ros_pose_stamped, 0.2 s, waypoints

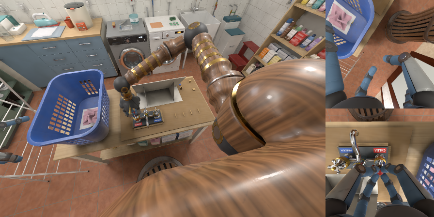R 540 -34 969, 0 0 -100, 86 50 0, 12, tips 0 -15 178, 17 0 178, 0 17 178, -15 0 178. L 383 414 1251, -2 -15 -99, -40 -90 15, 33, tips 0 27 179, 146 0 158, 0 -27 179, -146 0 157. Base. Head -28 58. Camera 96 -29 1660, 46 -25 -85, -47 -88 0
right_pose: {position: {x: 0.5401, y: -0.0336, z: 0.9695}, orientation: {x: 0.499, y: 0.867, z: -0.001, w: 0.001}}
right_gripper: {position: 0.0122}
right_thumb: {thumb_x: 0.0000, thumb_y: -0.0147, thumb_z: 0.1778}
right_index: {index_x: 0.0168, index_y: -0.0001, index_z: 0.1780}
right_middle: {middle_x: 0.0000, middle_y: 0.0171, middle_z: 0.1779}
right_ring: {ring_x: -0.0150, ring_y: -0.0002, ring_z: 0.1783}
left_pose: {position: {x: 0.3831, y: 0.4144, z: 1.2509}, orientation: {x: 0.975, y: -0.206, z: 0.006, w: 0.077}}
left_gripper: {position: 0.0335}
left_thumb: {thumb_x: 0.0000, thumb_y: 0.0265, thumb_z: 0.1787}
left_index: {index_x: 0.1456, index_y: 0.0000, index_z: 0.1579}
left_middle: {middle_x: 0.0004, middle_y: -0.0266, middle_z: 0.1785}
left_ring: {ring_x: -0.1459, ring_y: 0.0000, ring_z: 0.1575}
base: {forward: 0.0000, left: 0.0000, turn_left: 0.000}
head: {pan: -0.489, tilt: 1.016}

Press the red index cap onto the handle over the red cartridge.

right_pose: {position: {x: 0.5403, y: -0.0343, z: 0.9673}, orientation: {x: 0.499, y: 0.867, z: -0.001, w: 0.001}}
right_gripper: {position: 0.0000}
right_thumb: {thumb_x: 0.0000, thumb_y: 0.0031, thumb_z: 0.1669}
right_index: {index_x: -0.0101, index_y: 0.0006, index_z: 0.1601}
right_middle: {middle_x: -0.0007, middle_y: -0.0090, middle_z: 0.1609}
right_ring: {ring_x: 0.0129, ring_y: -0.0002, ring_z: 0.1593}
left_pose: {position: {x: 0.3831, y: 0.4142, z: 1.2509}, orientation: {x: 0.975, y: -0.206, z: 0.006, w: 0.076}}
left_gripper: {position: 0.0339}
left_thumb: {thumb_x: 0.0000, thumb_y: 0.0266, thumb_z: 0.1787}
left_index: {index_x: 0.1456, index_y: 0.0000, index_z: 0.1578}
left_middle: {middle_x: 0.0004, middle_y: -0.0267, middle_z: 0.1785}
left_ring: {ring_x: -0.1459, ring_y: 0.0000, ring_z: 0.1576}
base: {forward: -0.0001, left: -0.0001, turn_left: 0.000}
